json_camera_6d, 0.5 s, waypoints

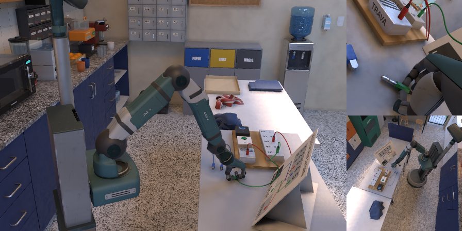R 281 295 1560, -2 91 41, 95 -11 28, 2, tips 17 33 106, 19 57 107, 7 43 70. Base. Camera 855, 1 -93 -38
{"arm": {"position": [0.281, 0.295, 1.560], "rotation": [-0.296, -0.398, 0.868, 0.955, -0.108, 0.276], "gripper": 0.002, "thumb": [0.017, 0.033, 0.106], "index": [0.019, 0.057, 0.107], "middle": [0.007, 0.043, 0.070]}, "base": [0.000, 0.000, 0.000]}

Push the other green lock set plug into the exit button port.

{"arm": {"position": [0.280, 0.296, 1.562], "rotation": [0.003, -0.613, 0.790, 1.000, 0.005, 0.000], "gripper": 0.002, "thumb": [0.017, 0.033, 0.106], "index": [0.018, 0.056, 0.107], "middle": [0.007, 0.043, 0.070]}, "base": [0.000, 0.000, 0.000]}
